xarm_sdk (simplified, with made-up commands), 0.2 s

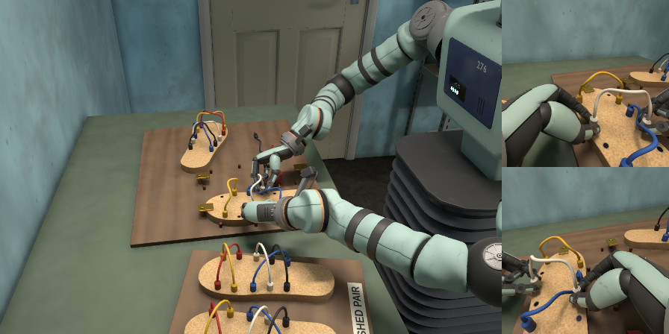R 533 -18 46, 26 73 -64, 91 -41 -10, 2, tips 14 27 105, 14 45 104, 5 38 53. L 560 62 45, 0 -74 -67, -100 2 -2, 1, tips 15 -30 104, 14 -49 105, 6 -38 53. Base. Camera 650 758 632, -10 -82 -56, -99 12 0
right.set_servo_cartesian([533.4, -18.1, 45.7, -171.2, -49.9, 58.8])
right.set_gripper_position(20)
right.move_thumb(13.9, 27.0, 105.2)
right.move_index(13.9, 45.3, 103.7)
right.move_middle(5.4, 37.8, 52.9)
left.set_servo_cartesian([560.3, 62.4, 45.3, -178.2, -47.6, -92.3])
left.set_gripper_position(6)
left.move_thumb(14.6, -30.1, 104.0)
left.move_index(14.2, -48.7, 104.7)
left.move_middle(5.5, -37.8, 52.7)
base.move(0.0, 0.0, 0.0)

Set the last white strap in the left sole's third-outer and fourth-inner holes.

right.set_servo_cartesian([535.4, -17.3, 41.8, -171.0, -49.3, 58.6])
right.set_gripper_position(0)
right.move_thumb(12.9, 31.5, 103.2)
right.move_index(13.4, 47.2, 103.7)
right.move_middle(5.4, 37.3, 56.9)
left.set_servo_cartesian([561.1, 62.5, 42.8, -178.4, -47.5, -92.1])
left.set_gripper_position(0)
left.move_thumb(14.2, -29.5, 104.0)
left.move_index(14.2, -48.8, 104.7)
left.move_middle(5.5, -37.8, 52.6)
base.move(0.0, 0.1, 0.0)
